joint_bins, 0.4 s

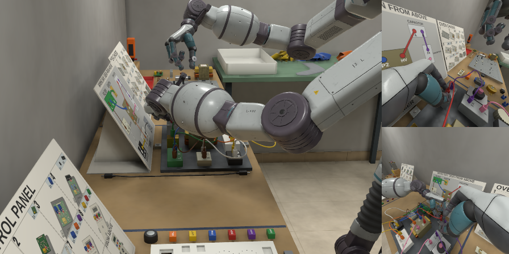R joints 28 56 -1 90 98 -82 -9, 603 -450 252, -24 52 -82, 90 43 0, 12, tips 21 36 153, 23 81 155, 9 55 92. L joints 57 1 -60 63 80 -46 9, 662 -340 83, -45 -55 -71, -77 64 -2, 2, tips 23 -43 154, 24 -75 156, 9 -55 79. Torso joints 560. Base. Camera 658 1147 582, -4 -94 -34, -100 5 0

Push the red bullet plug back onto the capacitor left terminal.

128 128 128 128 128 128 128 25 128 128 128 128 128 128 128 128 128 129 128 128 130 127 128 131 13 127 129 128 128 128 127 128 129 133 128 128 128 128
